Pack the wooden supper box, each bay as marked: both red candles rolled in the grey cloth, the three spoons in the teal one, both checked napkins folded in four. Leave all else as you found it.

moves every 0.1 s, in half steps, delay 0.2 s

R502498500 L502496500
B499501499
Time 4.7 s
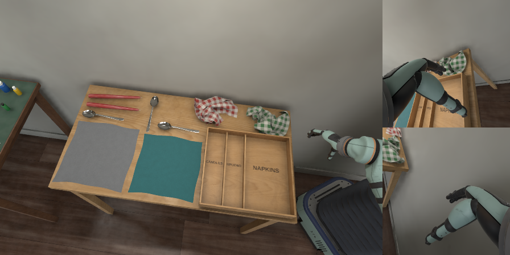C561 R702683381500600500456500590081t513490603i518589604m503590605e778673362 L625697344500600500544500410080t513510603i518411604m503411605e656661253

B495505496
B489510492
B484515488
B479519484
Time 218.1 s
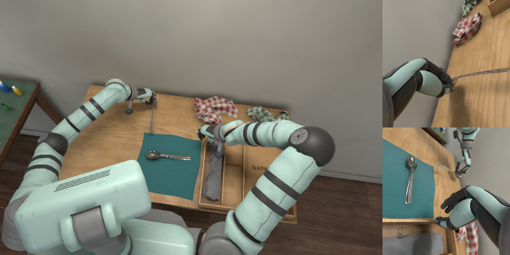C561 R522716357500600500426500567020t513523604i517556606m503555605e569616306 L462728405510599508422513439000t513465604i518456604m503451605e387693335

L502492454500474500500
L504492452500474498500e487512487
L504490452500474500500
L502492452498476500500
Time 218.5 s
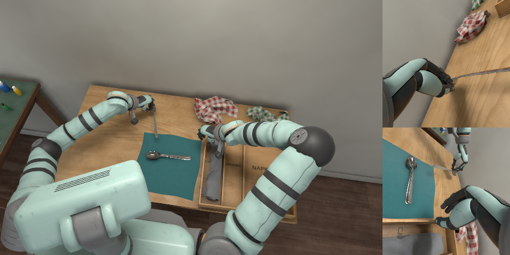C561 R522716357500600500426500567020t513523604i517556606m503555605e569616306 L462727396509599510434514426000t513465604i518456604m503451605e384696332

L504492454498476500500
L504492456500474500500
L503492462500474500500
L503494466498474500500
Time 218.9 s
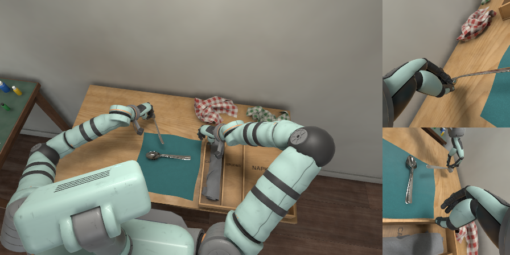C561 R522716357500600500426500567020t513523604i517556606m503555605e569616306 L463726385507599512452514414000t513465604i518456604m503451605e383701328

L503494472500474500500
L502494478500476500500
L501494488500486502500
hold
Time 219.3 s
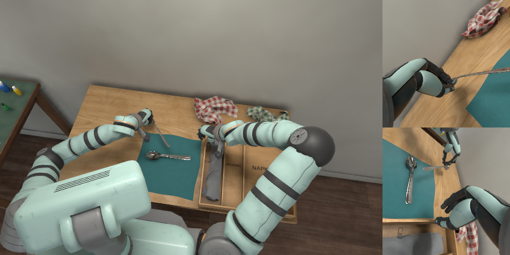C561 R522716357500600500426500567020t513523604i517556606m503555605e569616306 L464725379505599513468514406000t513465604i518456604m503451605e386704327

L498498498
L498498498500500500500
hold
R498498498 L500500498
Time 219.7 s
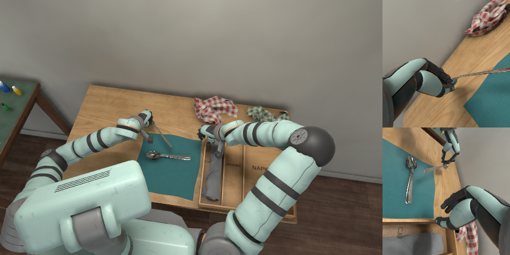C561 R522717357500600500426500567020t513523604i517556606m503555605e569616306 L464725378503599513474514405000t513465604i518456604m503451605e388705326

R498500498e499504506 Lt501488495i499510495e500488496
Re503504508 Le499480492
Re505504509 Le499474488
R500500496e505506509 Le499472486
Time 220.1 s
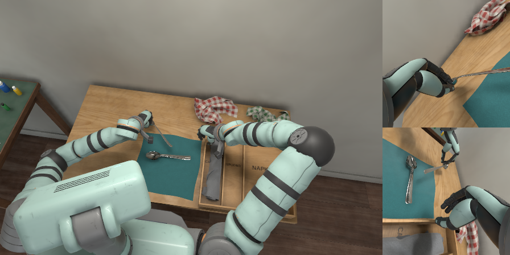C561 R522717357500600500426500567020t513523604i517556606m503555605e570616306 L464725378503599513474514405000t513465604i518456604m503451605e388703325

Re505506507 Le499466484
Re505506507 Le502464482
Re503504506 Le502462482
Re502504504 Le501464484
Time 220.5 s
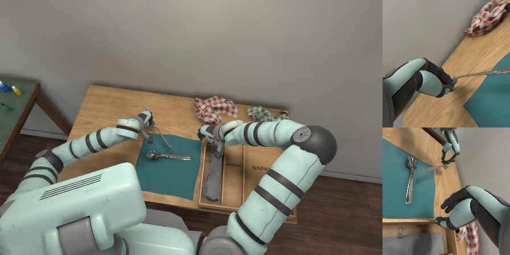C561 R522717356500600500426500567020t513523604i517556606m503555605e571616307 L464725378503599513474514405000t513465604i518457604m503451605e387698323

R500498498e502504504 Le503466486
Re502504502 Le503468488
R498496498e500502502 L498496496e505470490
Re500502502 Le505476492
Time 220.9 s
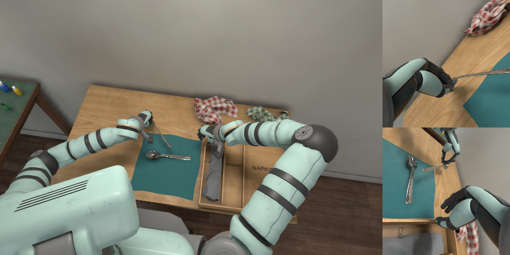C561 R522717357500600500426500567020t513523604i517556606m503555605e572616308 L464725378503599513474514405000t513465604i518457604m503451605e388689318

R500496498e500500502 Le505482494
L500496498
hold
R498496498 L498496500
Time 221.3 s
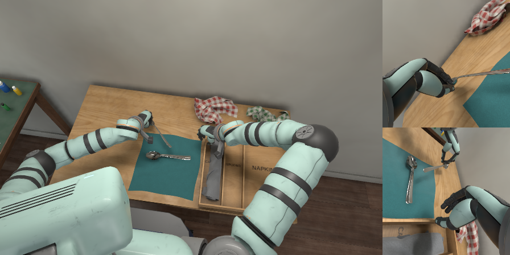C561 R522717356500600500426500567020t513523604i517556606m503555605e572617308 L464725378503599513474514405000t513465604i518457604m503451605e388685317

hold
hold
L500494496500498500500
L501496488500488500500
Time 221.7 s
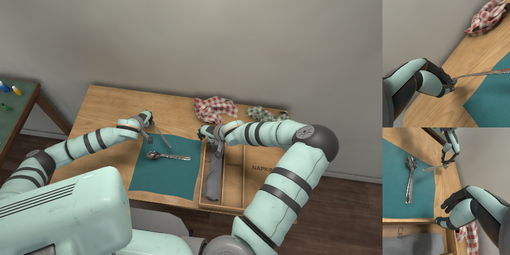C561 R522717357500600500426500567020t513523604i517556606m503555605e572617307 L464725378503599513474514405000t513465604i518457604m503451605e388685317

L504500478500478500500
L509502469500476500500
L511500465500476500500
L512502461502474500500
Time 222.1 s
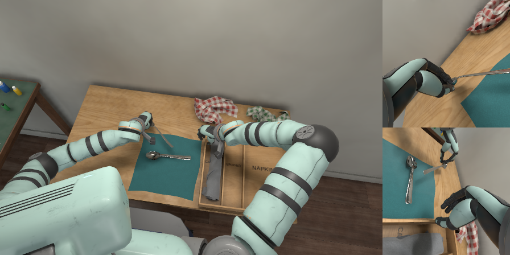C561 R522717357500600500426500567020t513523604i517556606m503555605e572617307 L464725375502599513484513402000t513465604i518457604m503451605e392690314

L512504457502474500500
L514502453500474500500e541528468
L514502453500474500500
L512504453500474500500
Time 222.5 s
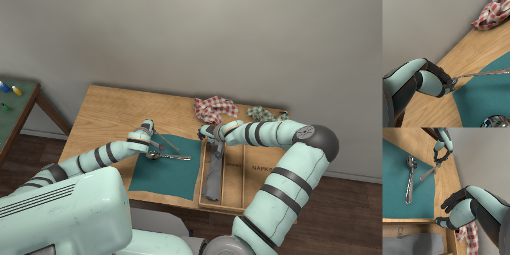C561 R522717356500600500426500567020t513523604i517556606m503555605e572617307 L467727366500599514504514401000t513465604i518457604m503451605e400697306

L512504453500474502500
L512502455500476502500
L512504457500476500500
L510504461500474500500
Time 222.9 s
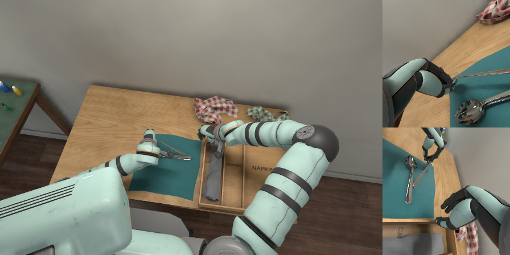C561 R522717356500600500426500567020t513523604i517556606m503555605e572617308 L470728356497599513523514404000t513465604i518457604m503451605e411703296

L509502467500474500500e543508466
L508500473500474500500e538502479
L504500478500476500500e531500487
L501500488500486500500
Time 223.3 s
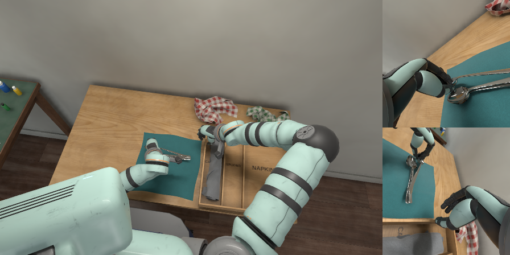C561 R522716356500600500426500567020t513523604i517556606m503555605e572616308 L472729348495599512542514410000t513465604i518457604m503451605e420705288

hold
hold
hold
hold
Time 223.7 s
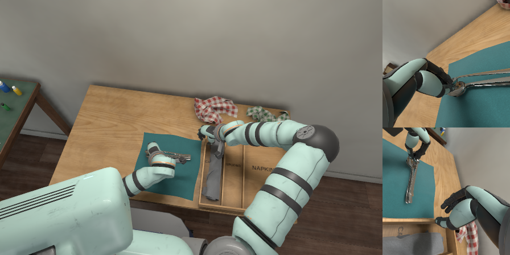C561 R522717357500600500426500567020t513523604i517556606m503555605e572617308 L473730346493599512549514414000t513465604i518457604m503451605e422706287

L498496500m501504498
hold
hold
hold
L498500498502498502500
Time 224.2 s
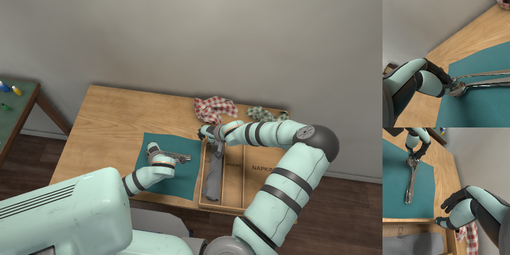C561 R523717356500600500426500567020t513523604i517556606m503555605e572617308 L473729346493599512549514414000t513465604i518457604m504451604e422705287

L498504498502496502500e501496508
L500508496500496502500e501496512
L500508496500496502500e503496510
L500508496500496502500e505496509
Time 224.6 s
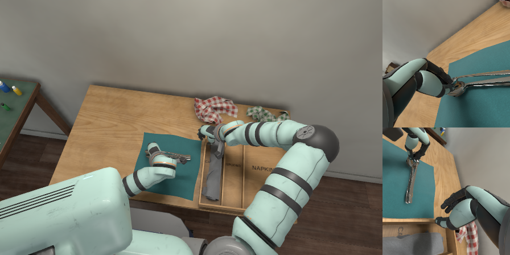C561 R522717356500600500426500567020t513523604i517556606m503555605e572616308 L473731346491599512551515415000t513465604i518457604m504451604e422705288

L500508496500496502500e505496507
L500506496502496502500e505496507
L500504498502496502500e505496509
Le503498506
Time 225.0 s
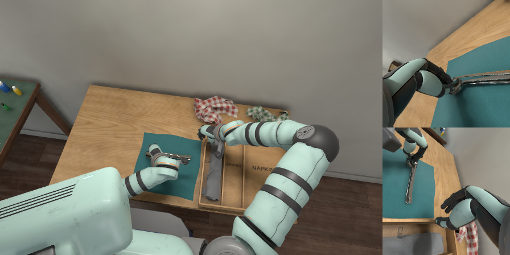C561 R522717356500600500426500567020t513523604i517556606m503555605e572616308 L473733345489599512553516417000t513465604i518457604m504451604e423704289

L498498498
hold
hold
Lt502491497i499508497m500503499
Lt501497499i499503499m500501500
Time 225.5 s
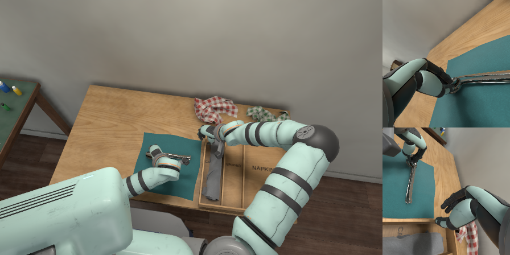C561 R522717356500600500426500567020t513523604i517556606m503555605e572616308 L473734345488599512554517418000t513465604i518457604m504451604e424704289

Lt500501500i500499500m500499500
Li500499500
Lt500501500i501498500m500498500
Lt500502500i500498500m500497500
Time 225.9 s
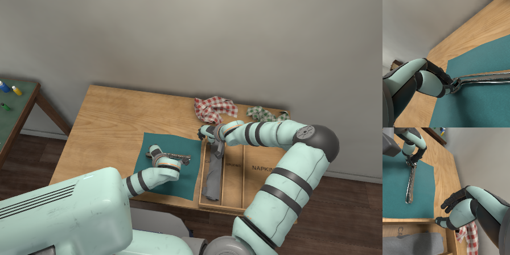C561 R523717356500600500426500567020t513523604i517556606m503555605e572616308 L473734345488599512554517418002t513467604i518455605m504450605e424704289

Lt500506500i500495500m500495500
Lt500506500i500494500m500497500
Lt500505500
Li500496501m499501501
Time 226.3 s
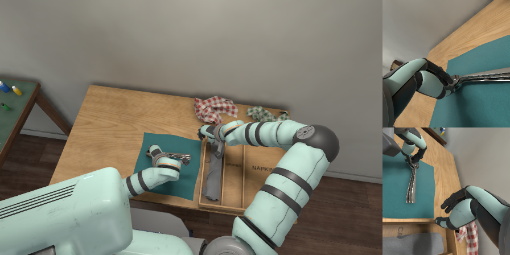C561 R522717356500600500426500567020t513523604i517556606m503555605e572616308 L473734345488599512554517418010t513472604i518451604m504446605e424704289

hold
Lt500501500m499500500
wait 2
Lt500502500i500499500m500499500
L496492500
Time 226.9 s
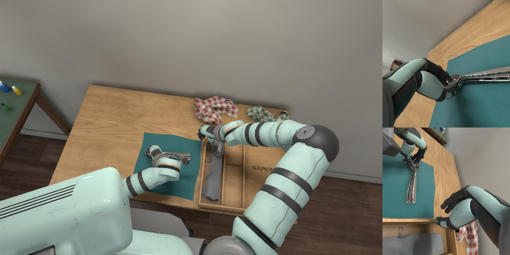C561 R522717356500600500426500567020t513523604i517556606m503555605e572616308 L473734345488599512554517418015t513474604i518447605m503446605e424704289

L494486499t500502500i500498500m500498500e499496508
L494480499500498500500e497496510
L492478499500500500500t500502500i500498500m500498500e495498510
L492478501498510500500e483498515
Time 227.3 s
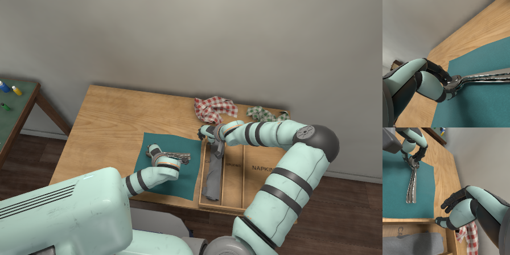C561 R522716356500600500426500567020t513523604i517556606m503555605e572616308 L473731346488599512555517418019t513476604i518445605m503445605e423704290

L492480503498520498500t500502500i500498500m500498500
L491482505498524498500
L489480507498524498500t500502500i500498500m500498500
L489480509496522496500
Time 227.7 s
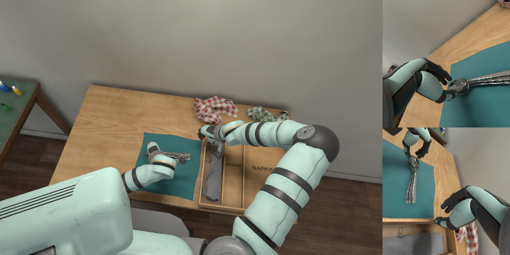C561 R522717356500600500426500567020t513523604i517556606m503555605e572616308 L471728347491599512544515411022t512478604i518443605m503443605e417703294

L491482511496522496500t500503500i499498500m500498500
L493484511498524498500
L491486509498524498500i500498500m500498500
L493486507496522496500e459478534
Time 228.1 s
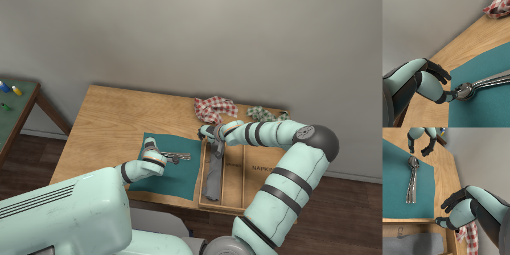C561 R522717356500600500426500567020t513523604i517556606m503555605e572616308 L470724349495599512530513405026t512480604i518441605m503441605e411702298

L493490505496520496500
L496494502498514498500
hold
L498496498
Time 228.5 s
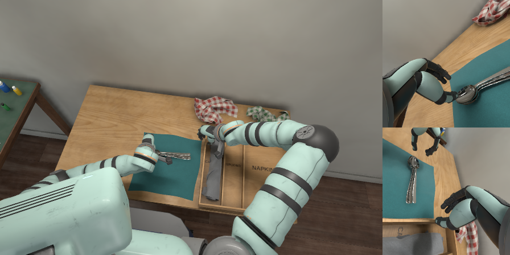C561 R522717357500600500426500567020t513523604i517556606m503555605e572617308 L469723351499599510514510401029t512481604i518440606m503439605e401697306

hold
hold
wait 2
Re506510497 Le502498502
Re515518491
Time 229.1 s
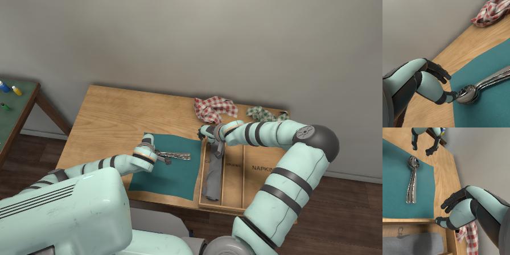C561 R522717356500600500426500567020t513523604i517556606m503555605e572616308 L469722351499599510513510401029t512481604i518440606m503439605e401697306

Re521524486
Re532542479
Re541560470
Re539568465
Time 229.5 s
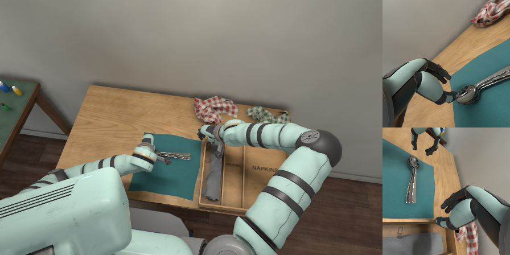C561 R522716357500600500426500567020t513523604i517556606m503555605e578623304 L469723351499599510513510401029t512481604i518440606m503439605e401697306

Re533572465
Re527576464
R498498498e519576468
Re513576467
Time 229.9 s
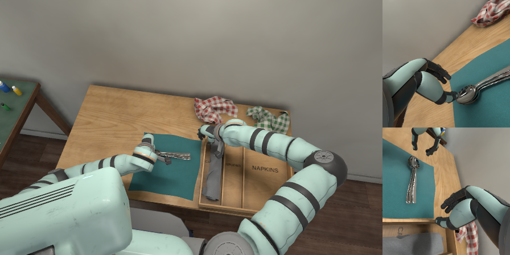C561 R522717356500600500426500567020t513523604i517556606m503555605e585638296 L469722351499599510513510401029t512481604i518440606m503439605e401697306

Re505582466
Re499580470
Re496552482
hold
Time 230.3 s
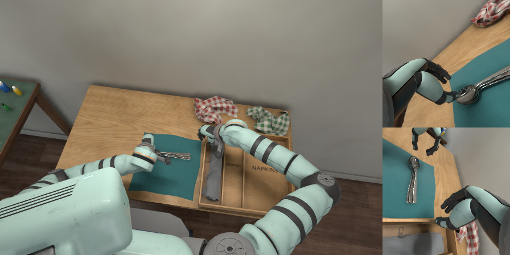C561 R522717356500600499426500567020t513523604i517556606m503555605e587655288 L469722351499599510513510401029t512481604i518440606m503439605e401697306

hold
hold
R496496500500496500500t500498500i500502500m500502500 L498498502500512500500t500502500i500499500m500499500
R494498501500492500500t500497500i500503500m500503500 L497498506500524502500t500503500i500497500m500498500
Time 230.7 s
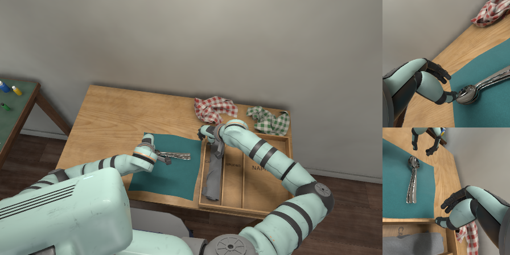C561 R522717356500600500426500567020t513523604i517556606m503555605e587657288 L469722351499599510513510401029t512481604i518440606m503439605e401697306

R490500503500490500500t500497500m500503500 L495498506500528500500
R488500501500490500500m500502500 L495496508498528500500t501503500m500498500
R488498501502492500500t500497500i500502500m500503500 L497498508498528500500i500498500m500498500e465462531
R488498503502492500500 L497498508498528500500t500503500i500498500m500497500
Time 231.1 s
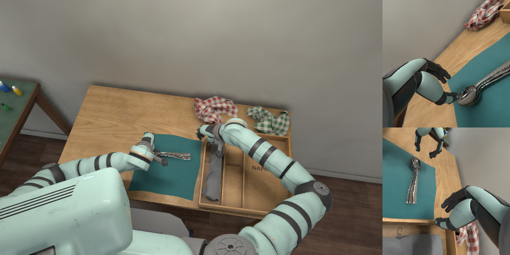C561 R522717357500600500423500563024t512521604i517558606m503558605e586657289 L469723352500599510499510401033t512483604i518437606m503438605e396693310

R488500503500490500500t500496500i500503500m500503500 L495496510498528500500i500498500
R488500503500490500500t500498500 L495496512500528500500t500503500i500498500m500498500
R486498505500490500500t500497500i500504500m500503500 L497496512500528500500i500498500m500498500
R486498505500490498500i500502500 L497498512498528500500t500503500i500497500m500498500
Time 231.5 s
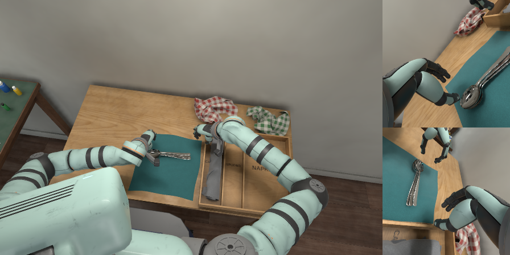C561 R519718358500600500418500557031t512517604i517561606m503561605e584659291 L468723354501600509475509404039t513486604i518435606m503435605e387684317

R486500503500492498500t501496500i500504500m500504500 L495498512498528500500m500498500
R486500503500492500500t501498500i500502500m501502500 L497496514498528500500i500498500m500498500
R486500505500490500500t500496500i500504500m501503500 L497498514498528500500t500502500i500498500m500498500
R486500505502490500500t500498500i500502500m500502500 L497498514498528500500t500502500i500498500m500497500
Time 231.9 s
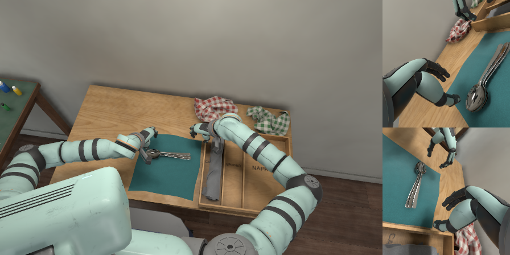C561 R516718359500600500414500551037t513514604i517564606m503565605e581660294 L468723358502600508455508411044t513489604i518432606m503432605e382678320

R486502505502492500500t500496500i500503500m500504500 L497498512498528500500t500502500i500498500e484466517
R486502505500492500500t500498500m500502500 L497498514500528500500t500502500i500498500e486464517
R486502503500490500500t500496500i500504500m500504500 L497498514500528500500t500503500i500498500m500498500
R488502503500490500500t500498500i500502500m500502500 L497498514498528500500i500498500
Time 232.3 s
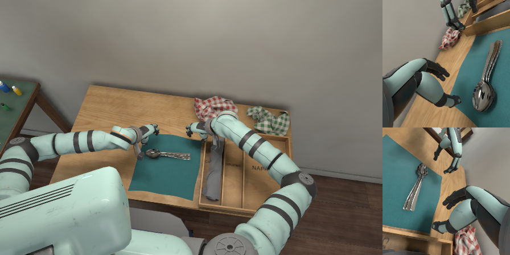C561 R513719361500600500411500545044t513511604i517567606m503568605e578661297 L468723361503600506436507423048t512491604i518430606m503430605e379671323

R490502503500490500500t500496500i500504500m500504500 L497498512498528500500t500503500i500498500m500498500
R490502505500492500500i500502500m500502500 L499498512498528500500i500498500m500498500
R490502505500492500500t500496500i500504500m500503500 L499498512498528500500t500502500i500498500m500498500
R492504503502490500500i500502500 L499500510498528500500t500502500i500498500m500498500
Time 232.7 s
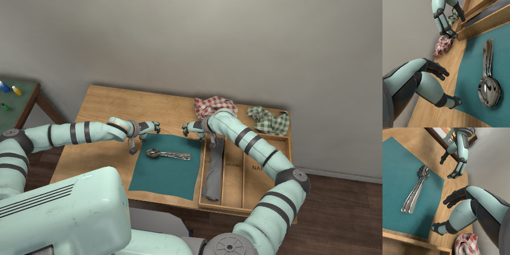C561 R510720362500600500407500538050t513508604i518571606m504571605e575662299 L467723364504600505421506439053t512494604i518428606m503428605e378664327

R494504503502490500500t500496500i500503500m500504500 L499500510500528500500t500502500i500497500m500497500
R492504503500490500500m500503500 L499498510500528502500t500502500
R494508503500492500500t500497500i500503500m500503500 L501502510500528502500t500503500i500497500m500497500
R496512504500492500500t500498500i500503500m500502500 L503508508500528502500
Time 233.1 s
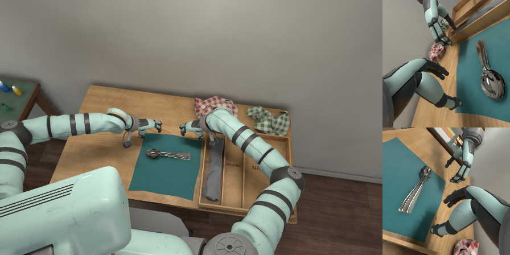C561 R509722364500600500405500531057t512504604i518574606m503574605e572664301 L467724367505600503410506457058t512496604i518425606m503425605e380658330

R495518506500490500500t500497500i500503500m500503500 L503514508500528502500t500503500i500497500m500497500
R495524506502492500500i500503500 L505518509500526502500
R497528506502492500500t500497500i500503500m500503500 L505524509500526504500t500503500i500497500m501497500
R498528504500492500500t500497500m500503500 L507526509500528504500
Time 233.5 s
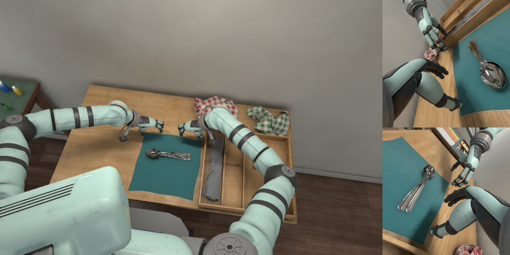C561 R507726365499600500403499524064t512501604i518578606m503578605e568667302 L468727370504600502403504477064t512499604i518422606m503422605e385658332

R498528504500492500500t500497500i500503500m500503500 L507526507500528502500t500503500i500497499m500497500
R496526504500490500500t500497500m500503500 L506524505500526502500m500498500
R496520502500490500500t500497500i500502500m500503500 L504518504502526502500t500503500i500497500m500497500
R498514502502492498500m500502500 L504512502502526502500
